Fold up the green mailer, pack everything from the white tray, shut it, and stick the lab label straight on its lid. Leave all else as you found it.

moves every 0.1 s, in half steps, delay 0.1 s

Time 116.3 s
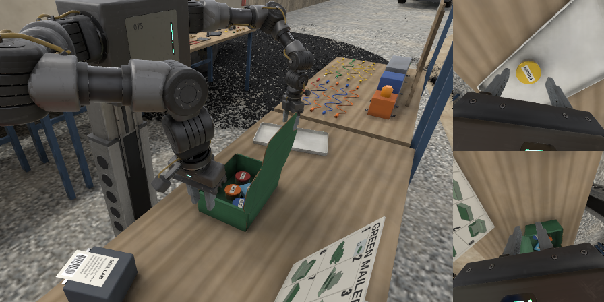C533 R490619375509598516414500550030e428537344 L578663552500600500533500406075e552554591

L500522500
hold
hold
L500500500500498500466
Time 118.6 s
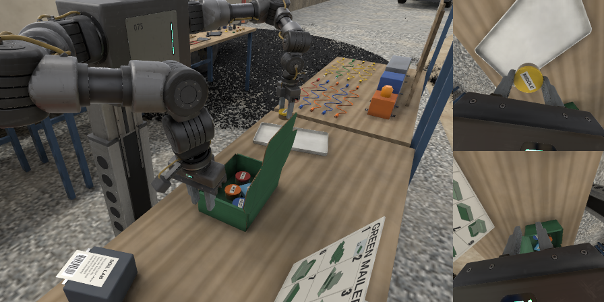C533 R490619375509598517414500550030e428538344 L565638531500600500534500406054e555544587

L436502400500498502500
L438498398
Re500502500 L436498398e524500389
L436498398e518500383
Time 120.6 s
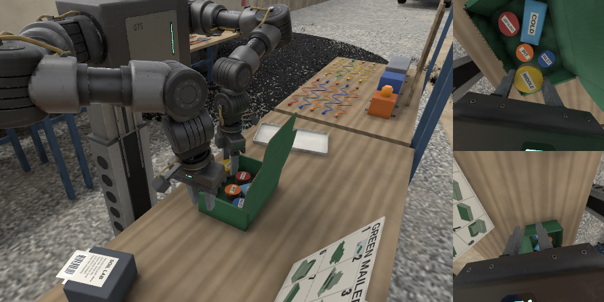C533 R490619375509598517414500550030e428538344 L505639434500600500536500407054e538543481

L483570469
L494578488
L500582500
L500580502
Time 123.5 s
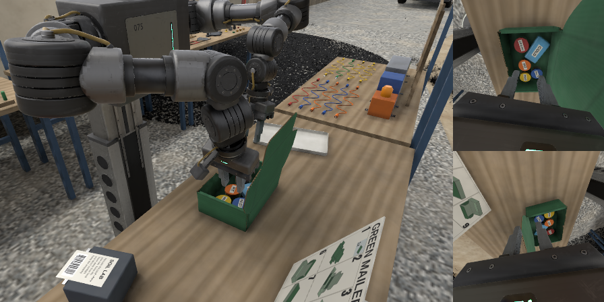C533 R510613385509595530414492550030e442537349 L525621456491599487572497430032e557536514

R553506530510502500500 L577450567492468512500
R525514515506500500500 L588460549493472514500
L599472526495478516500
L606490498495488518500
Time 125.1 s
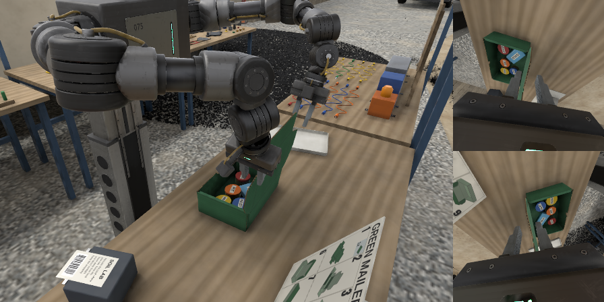C533 R519613391509593536414489550030e453537355 L562613463474593475586511450030e563536539

hold
R502514506 L496514496
R504530512 L492530492
R505546518 L488546488
R505550520 L487550486502502500500
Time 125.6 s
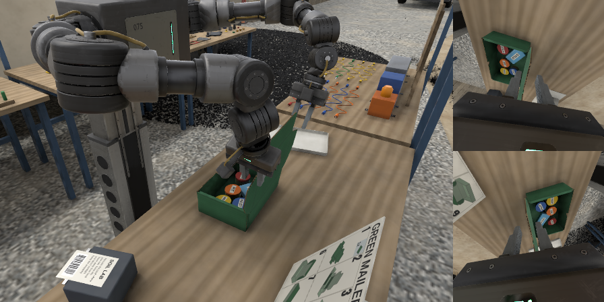C533 R519615392509593536414489550030e453539355 L561616462473593475586511449030e563537538

R505550520 L485548487e501520482
R505542518 L486540489
R500526510 L492524496
R500508504
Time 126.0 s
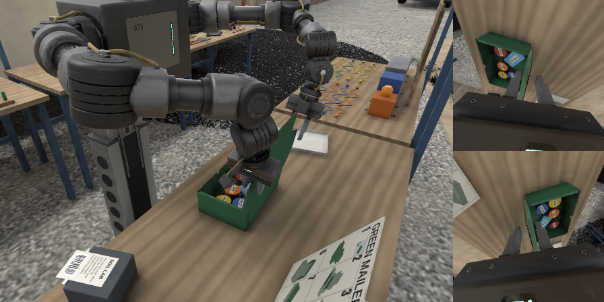C533 R520625395509593536414489550030e456545356 L559625460473593476585511449030e563542534

hold
R500498500500502500470 L500500500498500500470
hold
hold
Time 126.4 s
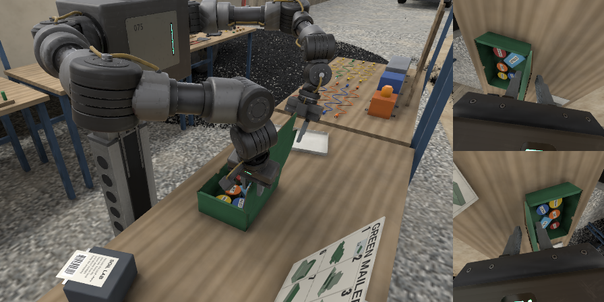C533 R520626396509593536414489550030e456546356 L558626460473593476585511449030e563543534

hold
hold
L500500500
R500500500500502500500 L500500500500498500500
R496500502498514500500 L496500502502486498500
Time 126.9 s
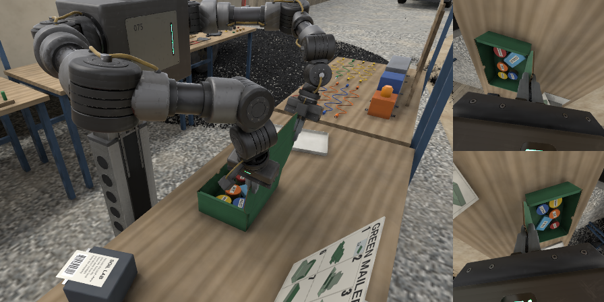C533 R520626396509593536414489550002e456546356 L558626460473593475585511449002e563543534

R494500504498528500500 L492498502504472498500
R492498506496536502500 L490498504504462498500
R492498508498538502500 L490498504504460498500
R492498508498538502500 L490498502504460498500
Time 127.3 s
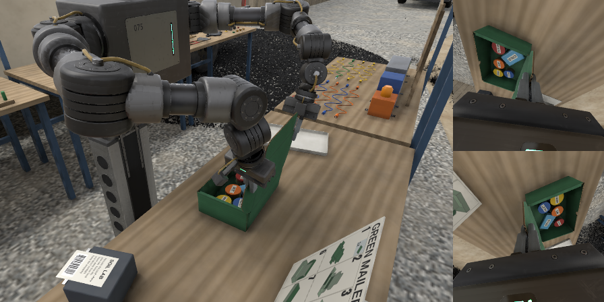C533 R519626396514593533423489563002e453547354 L557626460478594473592511463002e563544538

R492498508498540504500 L488498502504460498500
R492498508498540504500e494500494 L488498500504460500500
R494498510498540504500e500498498 L488498500504460500500
R494498510498538504500e502498500 L488498500504462500500e502500500
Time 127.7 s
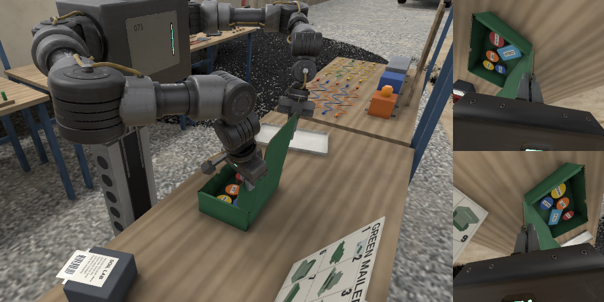C533 R518625398521594525445490583002e450548353 L555626461488595471599510492002e564546541

R494498510498538504500e502500502 L488500500504462498500e500498492
R494498510498538504500 L488500498504462498500
R496498512498538504500 L488500498506460500500
R496500512498538504500 L488500496506460500500
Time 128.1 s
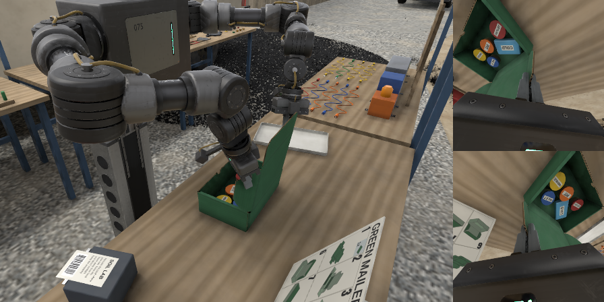C533 R517625400525595518465491593003e451548353 L553626460496595471599508515002e564545540

R496498512498538504500 L488500496506462500500
R496498512498540504500 L488500496504462498500
R498498512498538504500 L488500496504462498500
R498498512498538504500 L488500494504460498500
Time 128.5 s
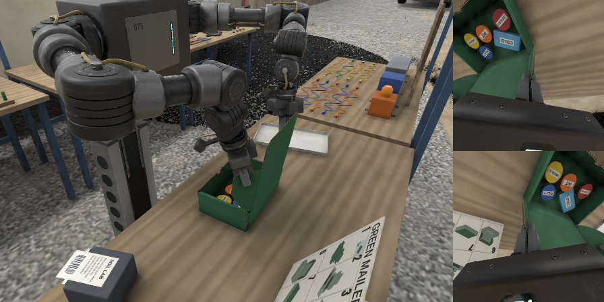C533 R517625402527596510490493599003e454548355 L551625460505596473591507540002e563545535

R500498512498536504520e531468521 L490500494504464500520e493478462
R498500508500524504500e521468515 L494500496504476500500
Re510476510
R498500502502502502500
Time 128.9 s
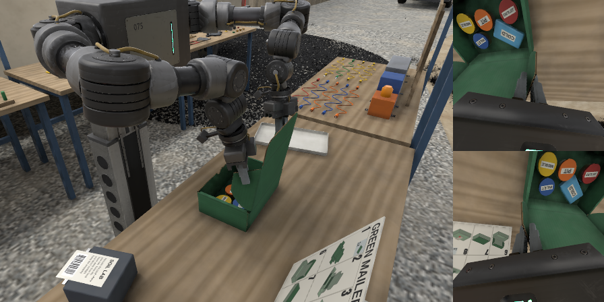C533 R517625403526596502513495599014e459544359 L550625459512597478579505561016e562542529

R500496500 L498496500
R496476498502494500500 L498474506498506500500
R488456494502488500500 L497454514498514500500
R482430495500480500500 L501434522498524500500
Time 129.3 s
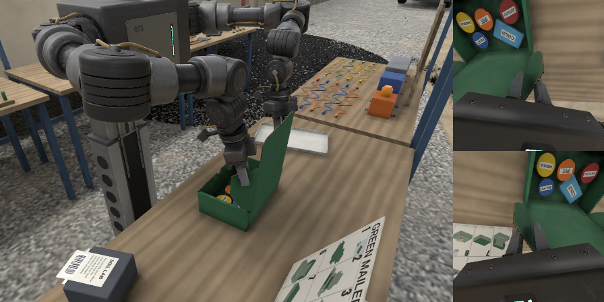C533 R516623403526597503512494599023e457541358 L550623460511597477580505560022e562540531

R478420495500474500494e472426491 L501432524496530502503
R488420502498466504500e484424501 L509448522494536502500
R498430510498462508489e498432512 L515472519492540502500
R507442518496462512500e513442524 L521492515492542500500
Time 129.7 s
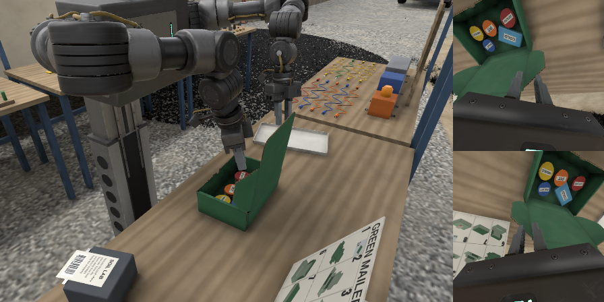C533 R513609402525597507497494600017e454530357 L550612463506596473589506544025e563535539

R511446518496462512497e517428535 L525496513492542500506
R511448518494460512500 L523498513492542500500
R511450518494460512494 L521498513490540500500
R515454519494462510500e528450547 L519500513490540500500
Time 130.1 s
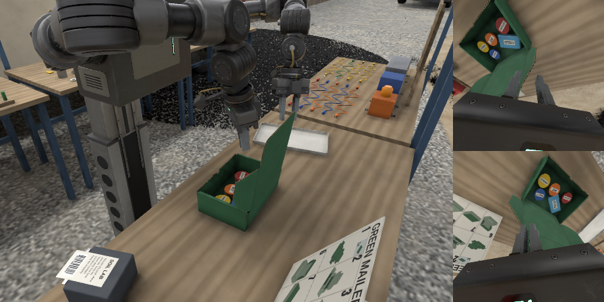C533 R515599406515598510471495596007e457518363 L554611466497595468598508517031e563536548

R523462521494462508500e530444555 L519500513490542500509
R533472523494460506500e536452561 L521500513492542500500
R541482523494460506500 L521500515492542500500
R549490524494460504500 L521502515492542500500
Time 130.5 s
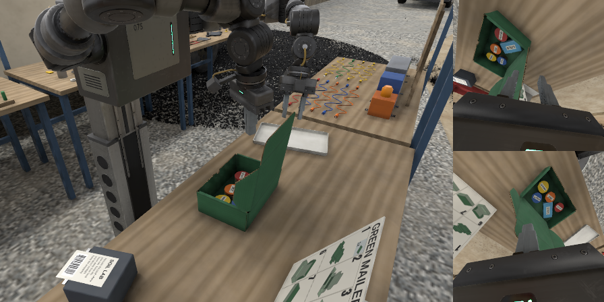C533 R519591410507599509447496585000e463508372 L558611469488592464599509489040e563538554

R555498524492460502500 L519500513490540500500
R559504526492460500500 L512500508494526498500
R559504528492460500500
R555504526494464500500
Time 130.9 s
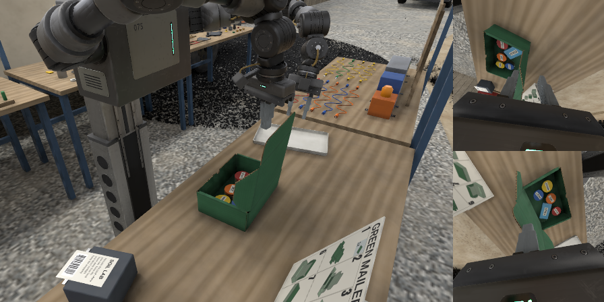C533 R529590414502600505427498568000e472506385 L561611471478590463593508464040e563539556

R549502522494468500500
R530502513496480500500
L500498500
hold
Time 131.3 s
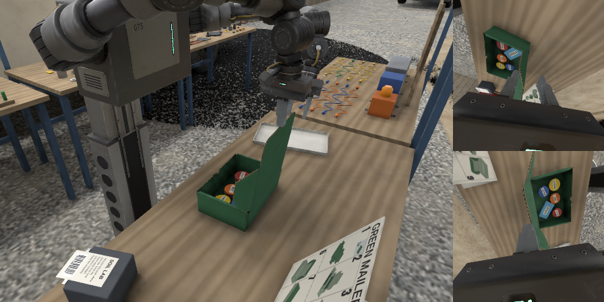C533 R538591419500600502414499551000e480507398 L561611471479591463593507464040e563539556

R498500498500500498500
R500500498
hold
hold
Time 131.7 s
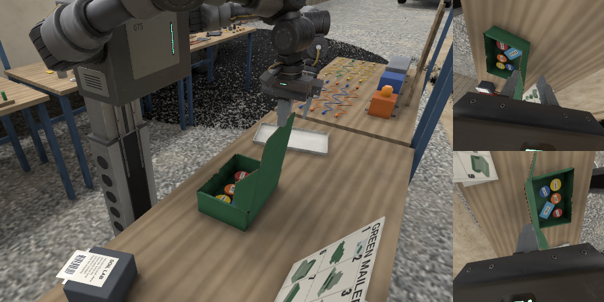C533 R539591419501600502414500550000e480507398 L561611471479591464593507464040e563538556

hold
L500500502
hold
hold
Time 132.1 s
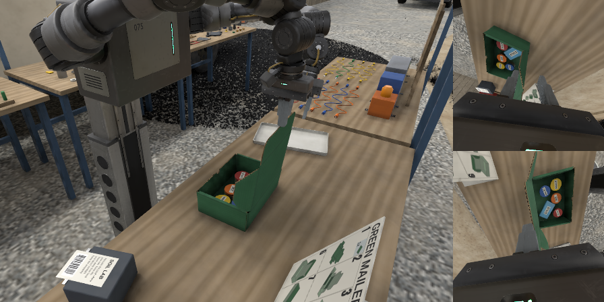C533 R539591419501600502414500550000e480507398 L562611471479591463593507464040e563538556

hold
R498508502
R496518504
R492524506
